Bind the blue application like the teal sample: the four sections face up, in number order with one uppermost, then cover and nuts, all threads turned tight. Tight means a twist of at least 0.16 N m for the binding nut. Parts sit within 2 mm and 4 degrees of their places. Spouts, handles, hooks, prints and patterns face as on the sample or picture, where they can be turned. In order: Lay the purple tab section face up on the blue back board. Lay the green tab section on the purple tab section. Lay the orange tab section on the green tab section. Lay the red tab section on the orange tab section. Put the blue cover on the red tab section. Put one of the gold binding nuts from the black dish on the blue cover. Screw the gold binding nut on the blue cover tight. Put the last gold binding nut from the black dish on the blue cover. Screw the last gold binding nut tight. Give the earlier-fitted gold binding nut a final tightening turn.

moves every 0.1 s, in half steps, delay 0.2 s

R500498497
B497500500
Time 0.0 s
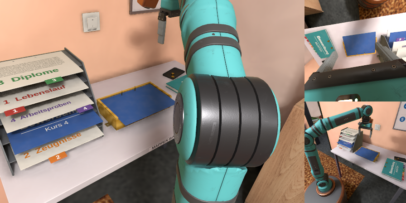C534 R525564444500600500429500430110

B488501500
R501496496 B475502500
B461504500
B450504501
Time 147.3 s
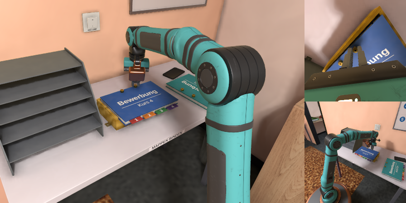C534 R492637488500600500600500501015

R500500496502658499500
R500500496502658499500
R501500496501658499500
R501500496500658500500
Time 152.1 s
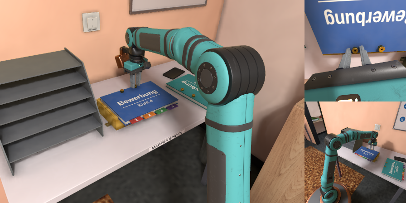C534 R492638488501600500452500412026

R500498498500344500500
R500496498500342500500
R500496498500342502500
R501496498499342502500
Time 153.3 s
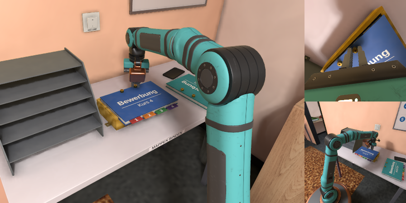C534 R492638487500600500599500516016

hold
hold
R498498498500546500500
R500498498500592500500
R500498498500632498500
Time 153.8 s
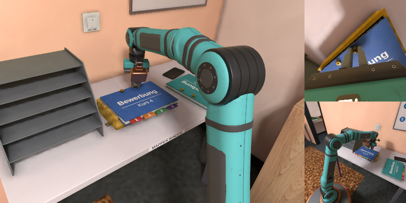C534 R492638487500600500598500518016

R500498498502648498500
R500498498502654498500
R499498498502656499500
R501498497500658500500
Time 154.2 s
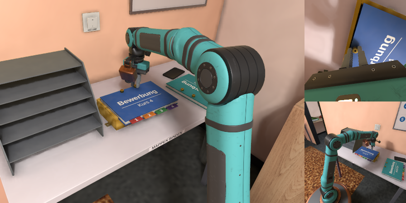C534 R492638488501600500585499447016

R500498497501658501500
R499498497502658501500
R502498496503658499500
R501498496500658498500
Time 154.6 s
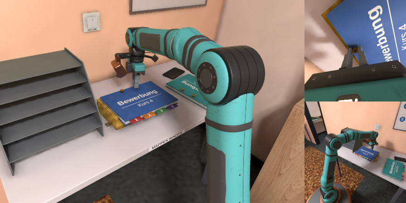C534 R492638488500600499528499404016

R500498496500658498500
R499498496502658500500
R501498497502658499500
R500498497502656499500
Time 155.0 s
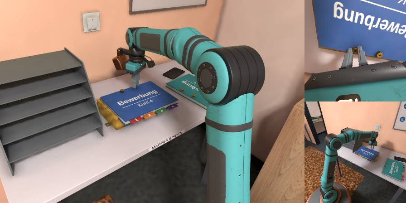C534 R492638488500600499448500415016

R500498497501656498500
R499498497501658498500
R499498496501658498500
R498498496500658500500
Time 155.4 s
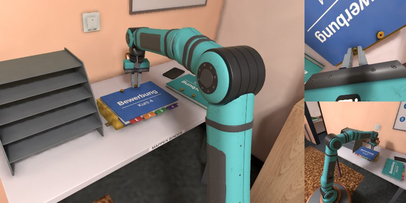C534 R492638488500600500402500480016

R500498496500658500500
R499498496500658500500
R500498496500658500500
R499498496500658500500
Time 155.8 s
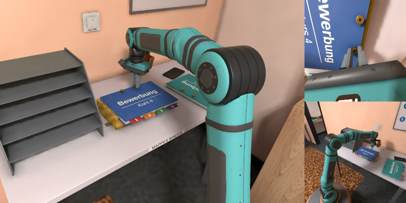C534 R492638488500600500419500559016

R500498497500658500500
R499498497500658500500
R498498498500656498500
R498498496500656498500
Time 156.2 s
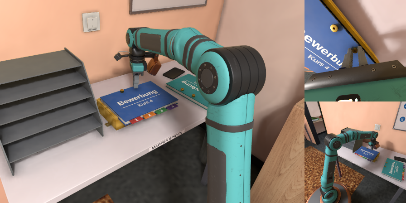C534 R492638488500600500489500599016

R499498496500650500510
R498498496500612500500
hold
R501496499500528500500
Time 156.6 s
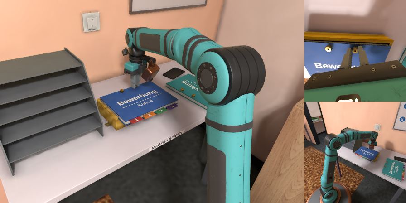C534 R492638487500600500564500577026

R501496498500502500500
R501496498500458500500
R500496497500410500500
R500496497500370500500
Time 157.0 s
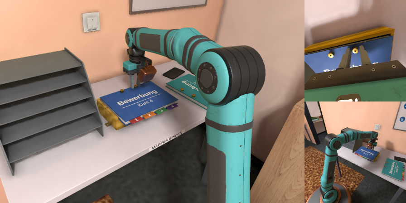C534 R492638487500600500577500564026

R500498497500352500500
R501498497500346500500
R499498498500344500500
R500496498500342500500
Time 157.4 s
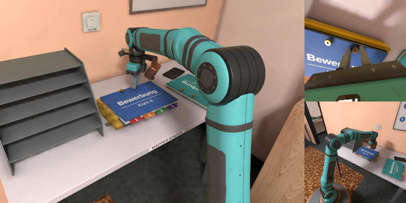C534 R492638487500600500525500597026

R500496498500342500500
R501496498499342502500
R499496497499342502500
R500498497499342502500
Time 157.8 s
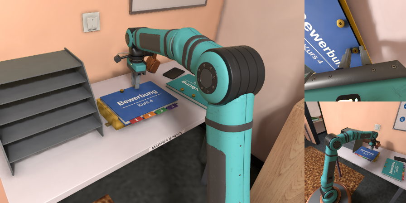C534 R492638488501600500446500584026

R500498497500342500500
R501498497500342500500
R501496498501342502500
R500496496500342502500
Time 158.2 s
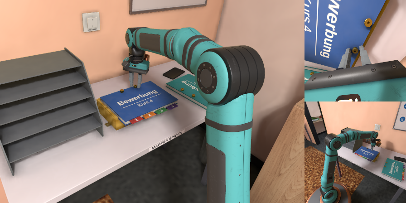C534 R492638488500600499401501517026

R501496496500342502500
R499498497500342500500
R499498497500342500500
R500498497500342500500
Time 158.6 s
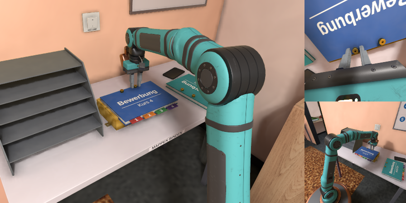C534 R492638487500600500421500438026

R501496497498342501500
R501496497498342501500
R500496498498342502500
R500498498500344502500
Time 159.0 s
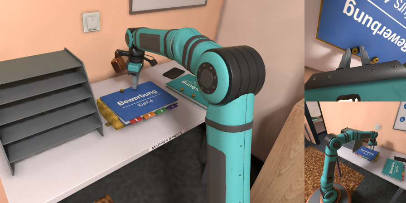C534 R492638487501600500492500400026

R500498498500344502500
R501498498500342500500
R501496498500342500500
R500496497500342500500
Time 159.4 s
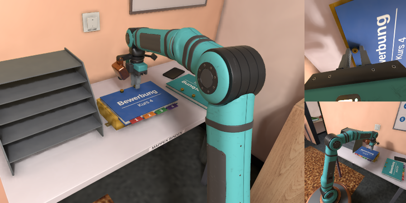C534 R492638487500600500568500427026

R499496498500350500500
R499496498500388500500
R500498498
hold
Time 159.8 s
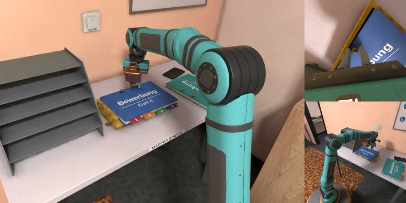C534 R492638487500600500600500499026

R500498498500490500486
hold
hold
hold
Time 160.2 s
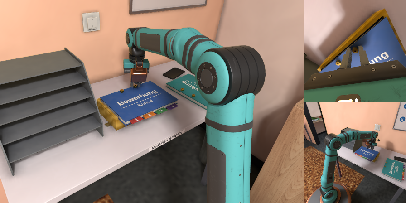C534 R492638487500600500598500519017

hold
R500496498500500500495
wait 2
R500496498500546500500
R501496496500594500500
R501496496500634498500
R500496496502650498500
R499496496502654498500
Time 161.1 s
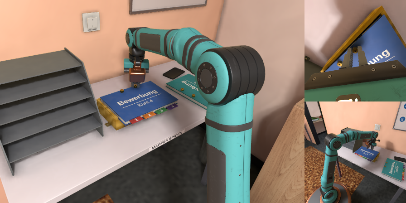C534 R492638488500600499600500503016

R499496498502656499500
R499496498500658500500
R500496497501658501500
R499496497502658501500
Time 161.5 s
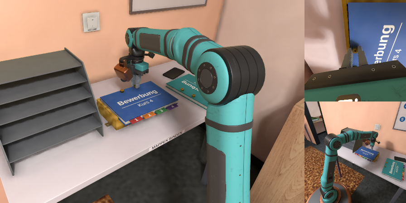C534 R492638487501600500572499431016

R501496498502658501500
R500496498502658500500
R500496496502658500500
R499496496502658500500
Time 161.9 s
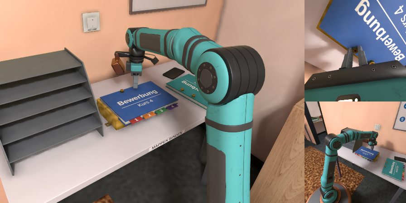C534 R492638488500600500487500401016

R500496496502658499500
R500496497500658500500
R500496497500658500500
R500496496500658500500
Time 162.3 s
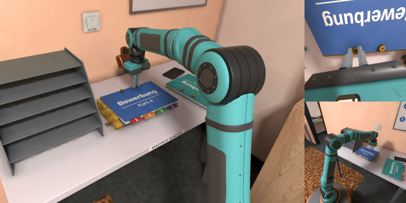C534 R492638488500600500425500434016

R499496496501658498500
R500496496500658498500
R500496496500658498500
R499496496500658500500
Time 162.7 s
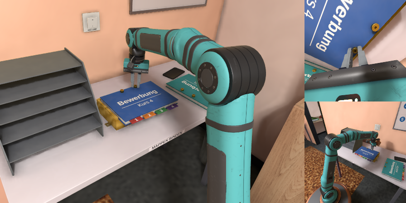C534 R492638488500600500401500511016

R500496496500658500500
R499496496500658500500
R500496497500658500500
R499496497500658500500
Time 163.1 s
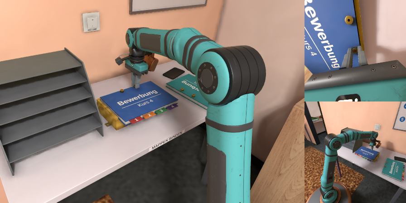C534 R492638488500600500441500581016

R498496498500658500500
R500496496500658500500
R499496496500650500510
R500496496500612500500
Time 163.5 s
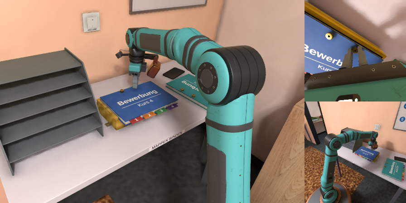C534 R492638488500600500520500598016

R500498497500568500500
hold
R500498500500502500500
R500498497500456500500
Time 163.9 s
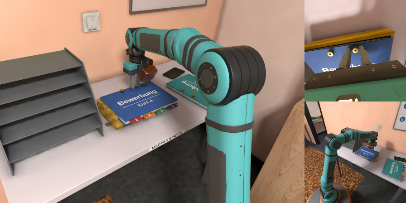C534 R492638487500600500576500565026

R500496497500408500500
R500496497500370500500
R500496497500352500500
R501498497500346500500
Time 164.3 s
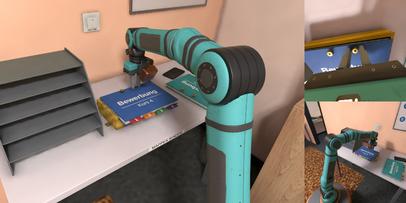C534 R492638487500600500567500574026

R499498498500344500500
R500498498500342500500
R500496498500342500500
R501496498500342500500
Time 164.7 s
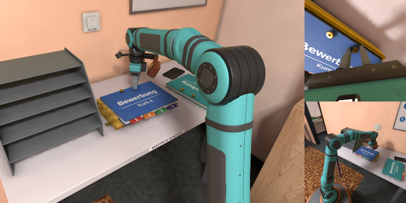C534 R492638487500600500485500599026

R499496497499342502500
R500496497499342502500
R500498497500342500500
R501498497501342502500
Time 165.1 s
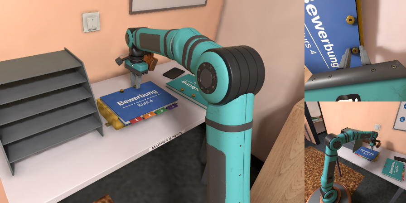C534 R492638488501600500423501564026

R501498498501342502500
R500496496500342502500
R500496498500342500500
R499496497500342500500
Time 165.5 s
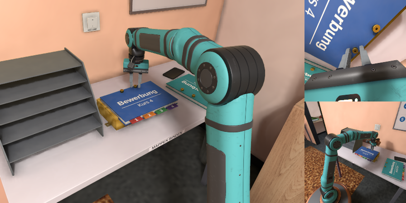C534 R492638487500600500401500486026

R501496498500342500500
R500498497499342501500
R501498497498342501500
R501498497498344501500
